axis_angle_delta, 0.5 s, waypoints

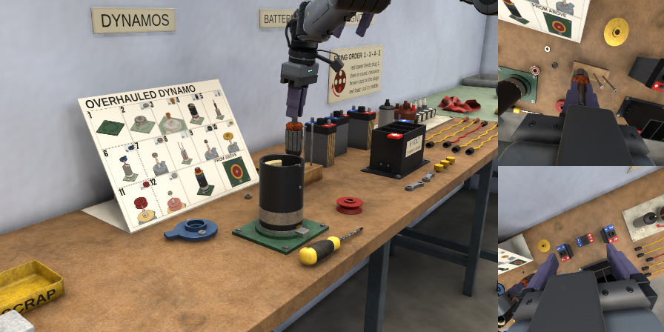R 467 -321 383, 42 -7 -91, -17 -99 0, 94. L 407 8 200, 13 2 -99, 12 -99 0, 15. Base. Camera -309 937 427, 65 -70 -30, -73 -68 -1

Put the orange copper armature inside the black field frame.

right position: 0.0 0.0 0.0
left position: -5.9 9.2 10.7; rotation: -0.03 -1.00 0.03 0.2; gripper: 0.0
base: 0.0 0.0 0.0
